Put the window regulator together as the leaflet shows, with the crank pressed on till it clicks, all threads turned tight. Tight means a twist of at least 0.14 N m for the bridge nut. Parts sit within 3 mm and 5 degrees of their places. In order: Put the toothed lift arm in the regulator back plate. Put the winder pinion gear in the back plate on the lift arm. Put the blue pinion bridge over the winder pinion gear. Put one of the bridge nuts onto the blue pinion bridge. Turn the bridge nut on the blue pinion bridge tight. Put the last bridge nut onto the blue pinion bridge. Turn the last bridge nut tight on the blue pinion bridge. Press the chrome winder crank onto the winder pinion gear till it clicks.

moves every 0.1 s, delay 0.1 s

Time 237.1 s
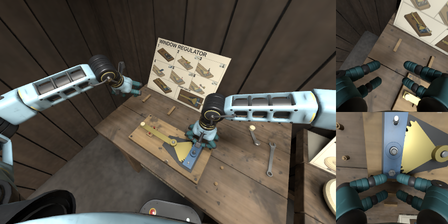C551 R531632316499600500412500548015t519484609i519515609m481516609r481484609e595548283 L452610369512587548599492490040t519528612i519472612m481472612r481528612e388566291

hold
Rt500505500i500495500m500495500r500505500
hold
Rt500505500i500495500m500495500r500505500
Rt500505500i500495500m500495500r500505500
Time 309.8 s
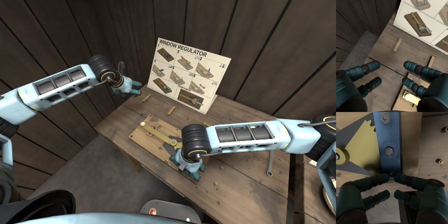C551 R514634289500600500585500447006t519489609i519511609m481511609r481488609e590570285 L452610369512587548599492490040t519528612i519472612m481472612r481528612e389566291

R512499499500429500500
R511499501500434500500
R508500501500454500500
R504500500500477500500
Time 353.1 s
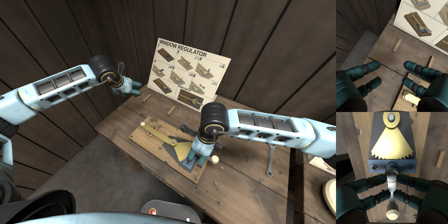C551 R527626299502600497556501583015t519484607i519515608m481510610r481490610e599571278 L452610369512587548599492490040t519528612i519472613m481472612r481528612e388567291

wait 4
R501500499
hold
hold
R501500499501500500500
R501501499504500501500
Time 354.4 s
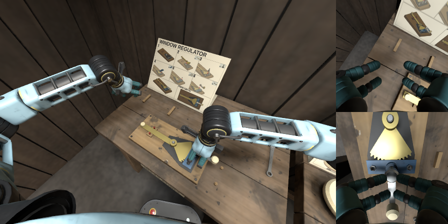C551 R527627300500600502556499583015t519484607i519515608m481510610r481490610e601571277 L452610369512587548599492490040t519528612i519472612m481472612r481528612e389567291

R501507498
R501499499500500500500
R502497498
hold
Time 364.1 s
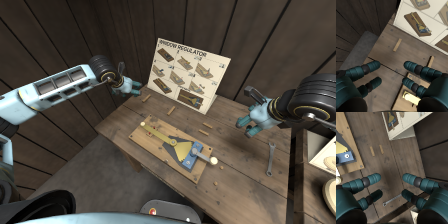C551 R568595320504589545574467558036t519473611i519526610m481526611r481474611e622557245 L452610369512587548599492490040t519528612i519472612m481472612r481528612e388567292

R541514518504507500500
R528516512504505500500
R514513505
hold
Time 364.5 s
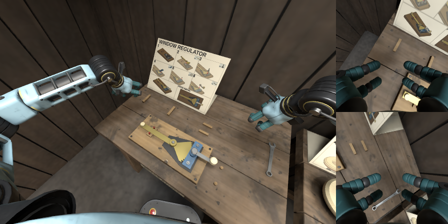C551 R582599326507587548579465551036t519473611i519526610m481526611r481474611e623558238 L452610369512587548599492490040t519528612i519472612m481472612r481528612e388567291

hold
hold
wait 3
R499500500
hold
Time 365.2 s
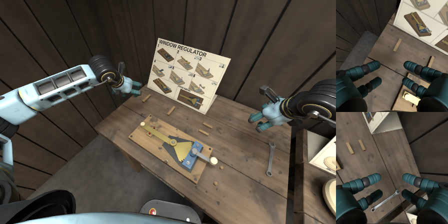C551 R583600326507587549579465551036t519473611i519526610m481526611r481474611e624558237 L452610369512587548599492490040t519528612i519472612m481472612r481528612e388567291

hold
hold
hold
hold
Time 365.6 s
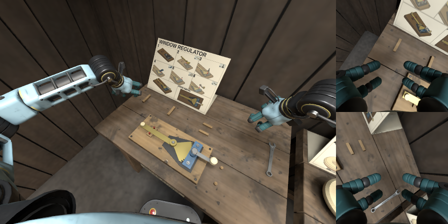C551 R583600326508587549579465551036t519473611i519526610m481526611r481474611e624558238 L452610369512587548599492490040t519528612i519472612m481472612r481528612e388567291

hold
hold
hold
hold
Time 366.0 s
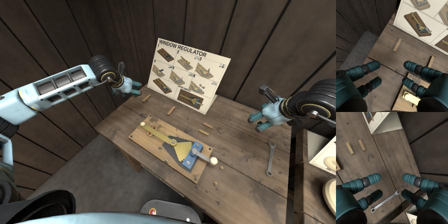C551 R583600326507587549579465551036t519473611i519526610m481526611r481474611e624558238 L452610369512587548599492490040t519528612i519472612m481472612r481528612e388567291

done
